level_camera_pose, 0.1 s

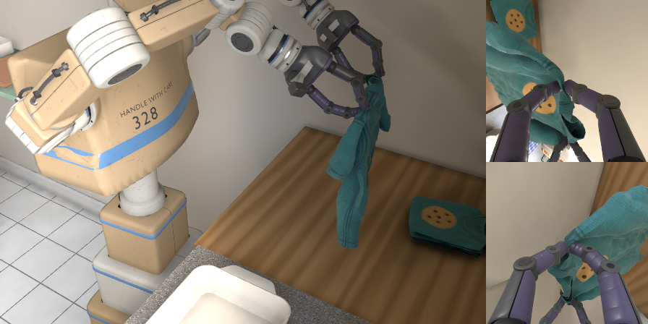R 206 416 751, 83 54 -14, -51 83 23, 0, tips 0 -6 147, 0 9 147. L 268 416 890, 70 55 -46, 51 -83 -23, 0, tips 0 3 145, 0 -13 145. Base. Camera 1720, 0 58 81, 100 0 0
R551604438583554486449583523000t500500500i500500500 L567604472570555454551417477000t500500500i500500500 B500500500

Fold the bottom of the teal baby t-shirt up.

R560608438585550485454586522000t500536474i500452460 L575608473572551453547414478000t500470478i500544469
